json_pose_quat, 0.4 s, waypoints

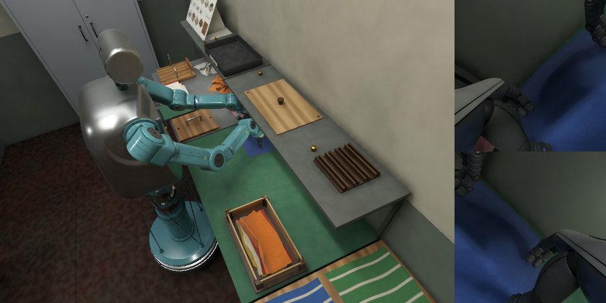R 604 -72 24, 2 0 -100, 100 -6 2, 57, tips 15 11 124, 21 83 126, 4 83 125. L 621 108 25, 2 0 -100, -100 7 -2, 57, tips 15 -10 124, 21 -82 126, 4 -83 125. Base. Camera 96 -930 1064, 21 65 -73, 90 -43 -12
{"right": {"position": [0.604, -0.072, 0.024], "rotation": [0.009, 0.730, 0.684, 0.007], "gripper": 0.057, "thumb": [0.015, 0.011, 0.124], "index": [0.021, 0.083, 0.126], "middle": [0.004, 0.083, 0.125]}, "left": {"position": [0.621, 0.108, 0.025], "rotation": [0.007, -0.682, 0.731, -0.008], "gripper": 0.057, "thumb": [0.015, -0.010, 0.124], "index": [0.021, -0.082, 0.126], "middle": [0.004, -0.083, 0.125]}, "base": [0.000, 0.000, 0.000]}

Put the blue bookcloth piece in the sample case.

{"right": {"position": [0.605, -0.073, 0.014], "rotation": [0.006, 0.730, 0.684, 0.007], "gripper": 0.058, "thumb": [0.015, 0.010, 0.124]}, "left": {"position": [0.621, 0.108, 0.013], "rotation": [0.002, -0.683, 0.731, 0.000], "index": [0.021, -0.083, 0.126]}}
